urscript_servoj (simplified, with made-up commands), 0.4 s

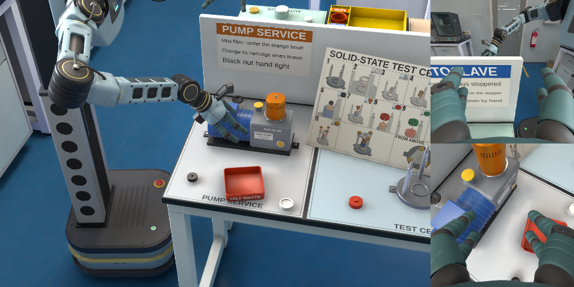R joints 46 90 -72 121 -116 31 -69, 469 -322 941, 56 25 -79, 37 -93 -3, 78, tips 19 -47 131, 19 47 131, -19 47 131, -19 -47 131. L joints 24 27 -9 92 116 -95 20, 440 109 1094, -22 -97 -11, -98 22 -1, 112, tips 19 66 131, 19 -66 131, -19 -66 131, -19 66 131. Torso joints 759. Base. Camera 503 -1634 2050, -5 74 -67, 100 3 -5
right: servoj([0.8108, 1.5744, -1.2614, 2.1163, -2.0181, 0.5363, -1.2086])
right: rq_move(77)
right: set_thumb([0.019, -0.047, 0.131])
right: set_index([0.019, 0.047, 0.131])
right: set_middle([-0.019, 0.047, 0.131])
right: set_ring([-0.019, -0.047, 0.131])
left: servoj([0.4156, 0.4772, -0.1604, 1.5970, 2.0271, -1.6593, 0.3459])
left: rq_move(0)
left: set_thumb([0.019, 0.066, 0.131])
left: set_index([0.019, -0.066, 0.131])
left: set_middle([-0.019, -0.066, 0.131])
left: set_ring([-0.019, 0.066, 0.131])
set_torso([0.759])
set_base([0.000, 0.000, 0.0000])

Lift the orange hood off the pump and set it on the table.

right: servoj([0.8182, 1.4144, -1.2136, 2.0020, -2.1789, 0.3325, -1.1658])
right: rq_move(76)
left: servoj([0.4148, 0.4774, -0.1601, 1.5982, 2.0275, -1.6593, 0.3460])
